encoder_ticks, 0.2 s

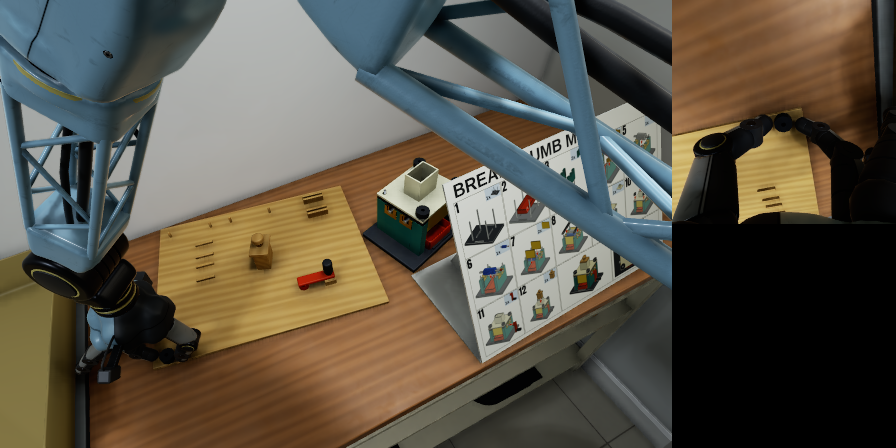R joints -34 58 10 88 -13 33 -13, 628 495 32, 2 4 -100, 46 89 4, 30, tips 0 -28 176, 30 124 157, 0 26 178, -30 125 157. Torso joints 628. Base. Camera 220 311 653, 62 -25 -74, -45 -89 -8
1658,2703,2156,3048,1902,2427,1900,30,0,-28,176,30,124,157,0,26,178,-30,125,157,628,0,0,2048

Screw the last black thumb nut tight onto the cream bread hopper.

1658,2703,2157,3049,1902,2426,1900,24,0,-24,176,30,125,157,0,21,178,-30,125,157,628,0,0,2048
